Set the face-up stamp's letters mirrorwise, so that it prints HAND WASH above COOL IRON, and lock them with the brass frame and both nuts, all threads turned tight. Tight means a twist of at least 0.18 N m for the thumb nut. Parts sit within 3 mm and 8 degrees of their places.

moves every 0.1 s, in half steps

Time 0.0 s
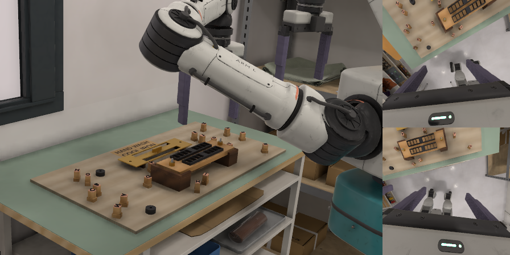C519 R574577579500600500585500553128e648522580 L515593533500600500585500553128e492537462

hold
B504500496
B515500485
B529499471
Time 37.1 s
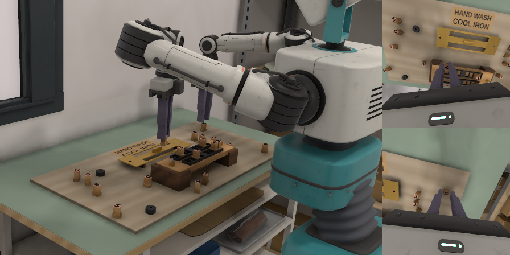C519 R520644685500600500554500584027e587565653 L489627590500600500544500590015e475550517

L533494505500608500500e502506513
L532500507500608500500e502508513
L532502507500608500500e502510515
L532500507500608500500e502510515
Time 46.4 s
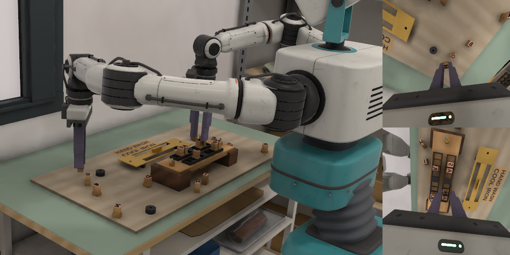C519 R514631607500600500418500558027e577553644 L436641568500600501507501400015e469569501

R513488533500478500500 L585434522499468499500
R517498550500468500500 L611450530499456499500
R522502565500460500500 L624474533499450499500
R525500577500452500500 L631490534499448499500e502486518
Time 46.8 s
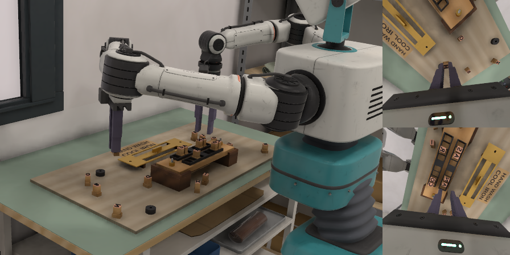C519 R518630619500600500406500534027e584553650 L460632574499600500540500408015e470562499

R529500585500448500500 L635498535500446497500e504482528
R529500585500446500500 L632500536500448497500
R529500585500446500500e549506526 L628502534500450497500
R525500579500450500500e544502520 L609502531500456497500
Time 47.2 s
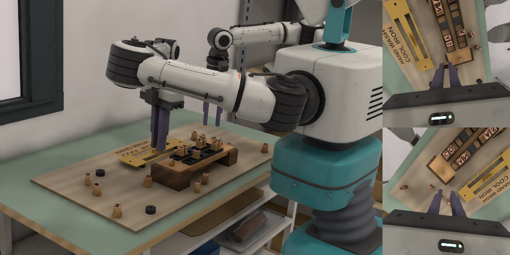C519 R524630638500600500400500494027e596556656 L488632582500600500571500430015e471559508

R523500570501456499500 L582502523500466497500
R518512554501464499500 L550504513501478499500
R510526536500474500500 L522508506
R507542519501486501500 L506508503
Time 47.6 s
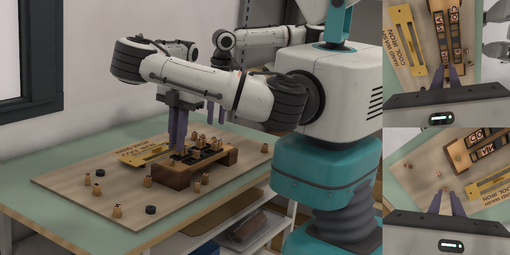C519 R528634648500600499404500471027e602558659 L498633584500600500580500440015e472558514

R503554508503494500500
R500550503 L499502499
R500532500500500500500
R500516500
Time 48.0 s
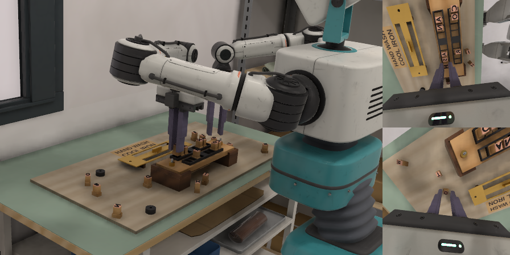C519 R528643649500600500405500469027e601563660 L497634584500600500580500440015e472559514

hold
hold
L500500500500498500500
hold
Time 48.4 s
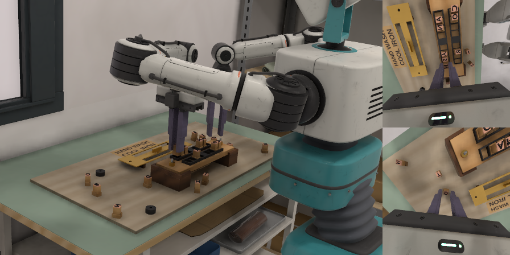C519 R528644649500600500405500469027e601564660 L498634584500600500580500440015e472559514

hold
R500502500500502500500 L500502500
R501506499 L499504501
R501510499 L497506500
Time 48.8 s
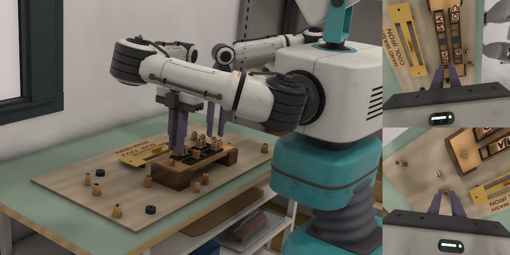C519 R528644649500600500405500470027e601564660 L497634584500600500580500440015e472559514

R500510500 L500506500
R500512500e499496499 L500510500
R500514500e496500499 L500512500
R500516500 L500510500
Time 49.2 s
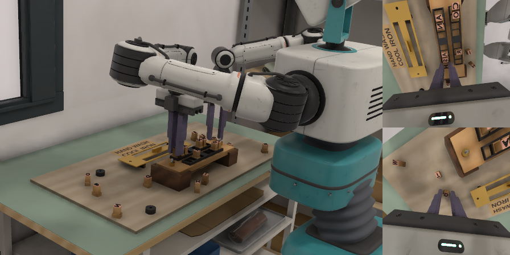C519 R528647649500600500405500470027e601564660 L497636584500600500580500440015e472560514

R500516500 L500508500
R500514500
R500508500
R500504500
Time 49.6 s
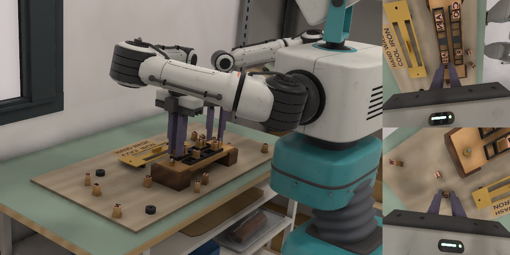C519 R528650649500600500405500470027e601566660 L497637584500600500580500440015e472560514

hold
hold
R500500500500500500481 L500502500500500500512
hold
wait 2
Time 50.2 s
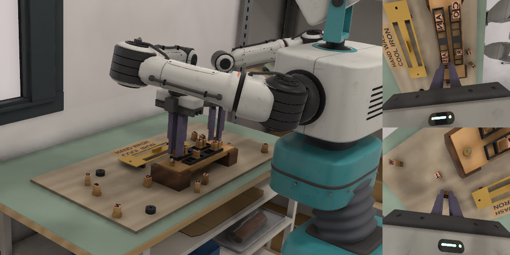C519 R528650649500600500405500470015e601566660 L497637584500600500580500440015e472560514

hold
hold
hold
hold
